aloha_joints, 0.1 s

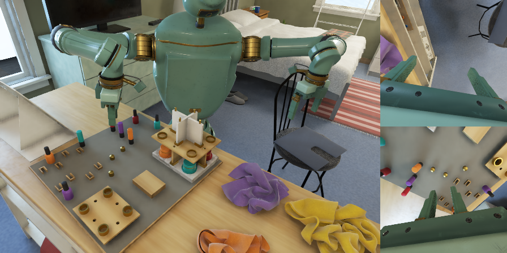R joints 132 54 -106 101 -119 123 -88, 513 -316 185, -4 -10 -99, 100 0 -4, 30. L joints 132 67 -104 110 145 -120 106, 477 344 174, 0 0 -100, -38 92 0, 110. Torso joints 201. Camera 1190 -161 634, -81 11 -58, 10 99 5
[2.311, 1.161, -1.819, 1.915, 2.525, -2.088, 1.849, 1.00, 2.310, 0.942, -1.850, 1.759, -2.074, 2.154, -1.542, 0.27, 0.201]

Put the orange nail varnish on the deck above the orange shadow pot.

[2.311, 1.161, -1.819, 1.914, 2.525, -2.088, 1.850, 1.00, 2.310, 1.028, -1.907, 1.719, -2.136, 2.160, -1.521, 0.27, 0.201]
